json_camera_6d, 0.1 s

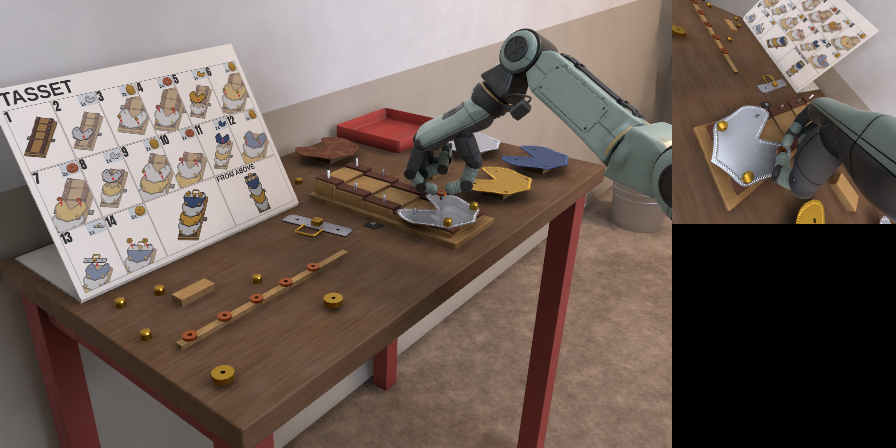R 176 -51 1119, 1 90 43, -98 -7 18, 3, tips 23 39 129, 25 69 131, 8 54 78, -13 50 69. Base. Camera 1277, -1 -90 -43
{"arm": {"position": [0.176, -0.051, 1.119], "rotation": [-0.189, 0.428, -0.884, -0.982, -0.070, 0.176], "gripper": 0.003, "thumb": [0.023, 0.039, 0.129], "index": [0.025, 0.069, 0.131], "middle": [0.008, 0.054, 0.078], "ring": [-0.013, 0.050, 0.069]}, "base": [0.000, 0.000, 0.000]}

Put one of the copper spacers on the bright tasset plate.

{"arm": {"position": [0.176, -0.049, 1.120], "rotation": [-0.189, 0.428, -0.884, -0.982, -0.070, 0.176], "gripper": 0.000, "thumb": [0.023, 0.043, 0.127], "index": [0.025, 0.065, 0.129], "middle": [0.008, 0.054, 0.077], "ring": [-0.013, 0.051, 0.069]}, "base": [0.000, 0.000, 0.000]}
